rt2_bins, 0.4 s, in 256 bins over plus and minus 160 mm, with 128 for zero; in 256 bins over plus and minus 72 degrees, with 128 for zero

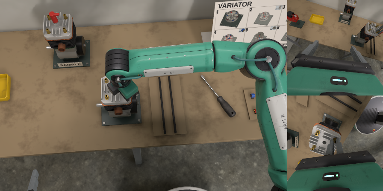R 632 -45 250, -1 -1 -100, -100 -8 1, 9. L 546 352 363, 72 -29 -64, -38 -93 -1, 110. Base. Camera 305 87 1113, 31 -20 -93, -55 -83 -1

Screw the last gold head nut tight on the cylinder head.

0 128 128 128 128 128 127 255 128 128 128 128 128 128 0 128 128 128
